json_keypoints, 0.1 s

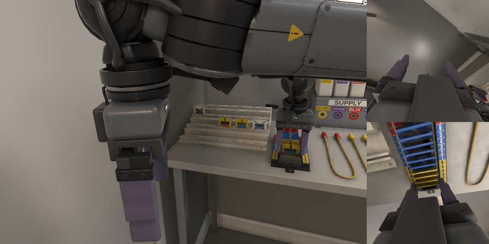R 192 -237 51, 1 0 -100, -93 36 -1, 56. L 539 199 221, 0 0 -100, 0 -100 0, 94. Base. Camera 487 438 397, 4 -94 -34, -100 -2 -6
{"right": {"points": [191.2, -236.5, 170.9, 227.5, -250.3, 51.1, 156.2, -223.1, 50.7]}, "left": {"points": [538.8, 199.1, 340.9, 538.8, 142.1, 220.9, 538.8, 256.1, 221.0]}, "base": [0.0, 0.0, 0.000]}

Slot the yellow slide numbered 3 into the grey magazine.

{"right": {"points": [191.1, -236.4, 171.9, 231.3, -251.8, 52.2, 152.5, -221.6, 51.6]}}
